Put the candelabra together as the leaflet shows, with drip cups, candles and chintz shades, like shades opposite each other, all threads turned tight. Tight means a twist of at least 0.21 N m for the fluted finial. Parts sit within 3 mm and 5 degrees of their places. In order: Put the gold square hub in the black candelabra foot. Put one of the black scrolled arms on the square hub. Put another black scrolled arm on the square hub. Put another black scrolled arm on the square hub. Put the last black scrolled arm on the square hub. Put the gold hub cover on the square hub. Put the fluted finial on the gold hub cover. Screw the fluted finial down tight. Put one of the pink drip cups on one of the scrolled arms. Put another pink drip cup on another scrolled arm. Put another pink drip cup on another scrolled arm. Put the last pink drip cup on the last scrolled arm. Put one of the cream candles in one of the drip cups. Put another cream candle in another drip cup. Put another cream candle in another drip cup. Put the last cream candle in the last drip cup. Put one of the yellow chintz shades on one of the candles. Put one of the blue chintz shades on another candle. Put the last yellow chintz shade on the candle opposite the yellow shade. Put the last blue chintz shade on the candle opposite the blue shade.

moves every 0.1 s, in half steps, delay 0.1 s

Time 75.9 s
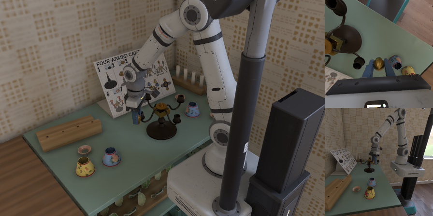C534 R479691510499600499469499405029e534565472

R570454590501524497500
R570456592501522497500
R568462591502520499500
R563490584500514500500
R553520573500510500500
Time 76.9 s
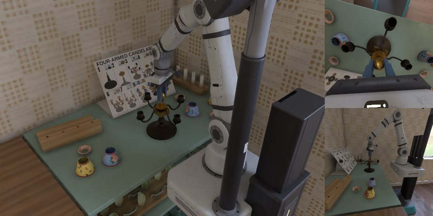C534 R502687540500600499449499414029e540566482

hold
R498500501
R496502501
R496506501
R498508501
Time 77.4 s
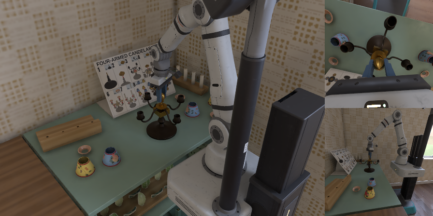C534 R501688540500600500449500414029e540567483

R500508500
R500508500
R500508500
R500508500
R500508500
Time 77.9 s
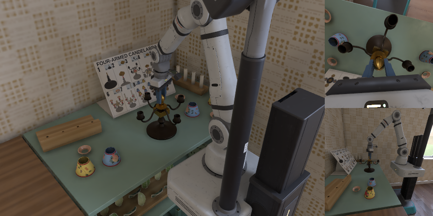C534 R501690540500600500449500414029e539567484

R500498500
hold
hold
hold
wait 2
R500498500500542500504
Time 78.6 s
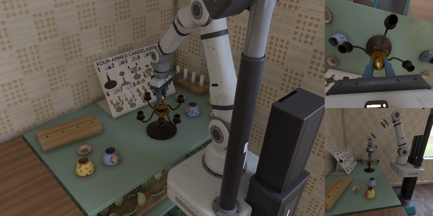C534 R501690540500600500449500414029e539567484

R500498500500584500500
R500498500500606500500
R500498500500608500500
R500498500500610500500
R500498500500610500500
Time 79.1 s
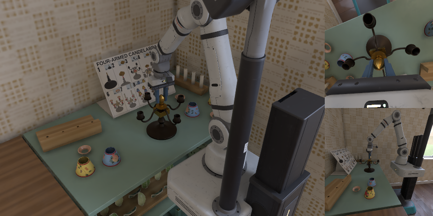C534 R501690540500600500408500462029e539567484

R500498500498610501500
R499498498499610503500
R499498498501610502500
R499498498501610502500
R499498498501610502500
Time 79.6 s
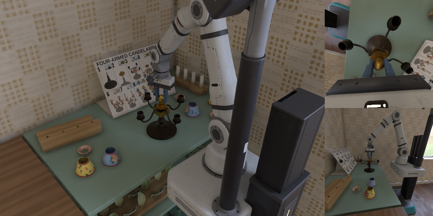C534 R501690540500600500420500560029e539567484

R497498499501610502500
R497498499501610502500
R498498501501610502500
R498498501501610502500
R498498501501610502500
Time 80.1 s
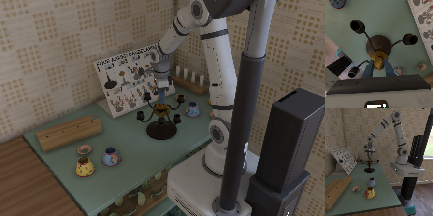C534 R501690540500600499503501600029e538567484

R498498501501610502500
R498498501501604502500
R498498501501568502500
R498498501501530502500
hold
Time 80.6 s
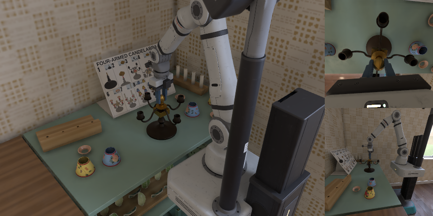C534 R501691540500600499570500571029e538567484

hold
R498500501501454502510
R498500501501410502500
R498500501500386500500
R500500500500386500500
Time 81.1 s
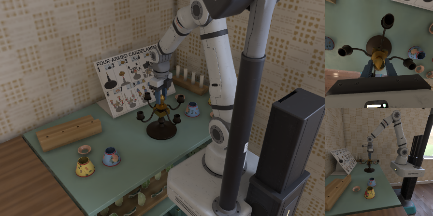C534 R501691540500600499541501591039e538568485

R502500499500386500500
R502500499500386500500
R500498500500384500500
R500498500500384500500
R500500500500386500500
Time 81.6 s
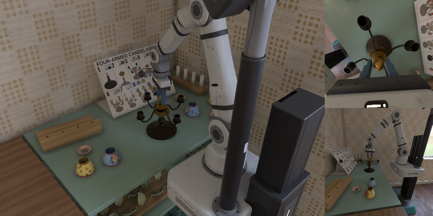C534 R501691540500600499455501590039e538568485

R500500500500386500500
R500500500500386500500
R500500500500386500500
R502500499500386500500
R500500500500386500500
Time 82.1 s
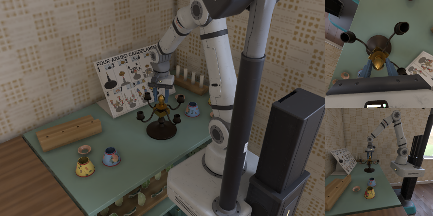C534 R501691541500600500400500502039e538567484

R500500500500386500500
R500500500500384500500
R500500500500384500500
R500498500502386499500
R500498500502386499500
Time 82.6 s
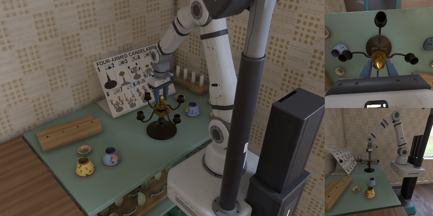C534 R501691541500600499443499418039e539568484

R499500498500386500500
R500500500500386500500
R500500500500386500500
R502498499502384499500
R500500500500384500500
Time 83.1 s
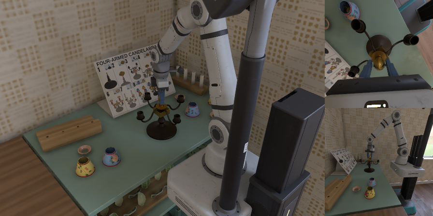C534 R501690541500600500528500404039e539567484

R500500500500386500500
R500500500500386500500
R500500500502386499500
R500500500502386499500
R500500500500386500500
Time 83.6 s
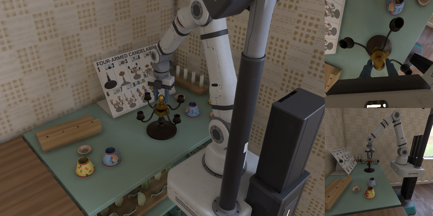C534 R501690540500600500596500471039e539567484

R500498500500392500500
R500498500500430500500
R500500500500470500500
hold
hold
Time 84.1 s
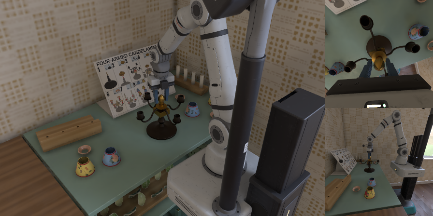C534 R501691540500600500592500540039e538567484

hold
R500500500500544500484
R500500500500588500500
R500500500500614500500
R502500499500614500500
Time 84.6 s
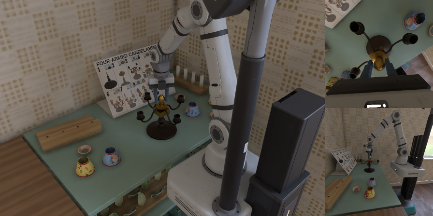C534 R501691541500600500600500493029e538568484

R499498498500614500500
R497498499500614500500
R497498499500616500500
R497498499500616500500
R497498499501614502500
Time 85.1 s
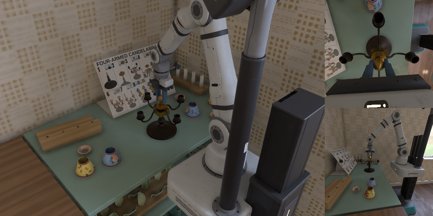C534 R501691540500600500549500413029e538568484

R497498499501614502500
R497500499501614502500
R498500501501616502500
R498500501501616502500
R498500501501614502500
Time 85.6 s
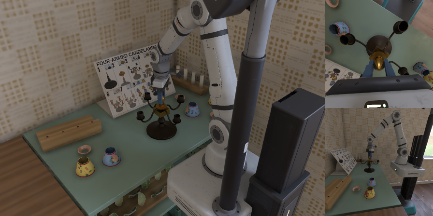C534 R501691540500600500463500407029e538567484

R498498501501614502500
R498498501501614502500
R498498501501616502500
R498498501501616502500
R498498501501614502500
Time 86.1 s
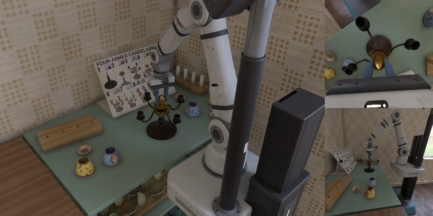C534 R501691540500600500402500479029e538568484

R498498501501614502500
R498500501501614502500
R498500501501616502500
R498498501501616502500
R500498500501614502500
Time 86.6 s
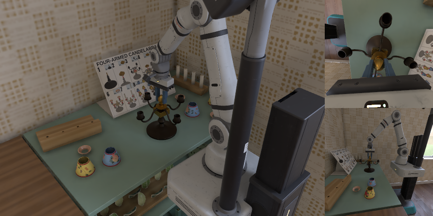C534 R501691540500600499429501570029e538568485

R500498500501614502500
R500498500501614502500
R500498500501616502500
R500498500500616500500
R500498500500614500500
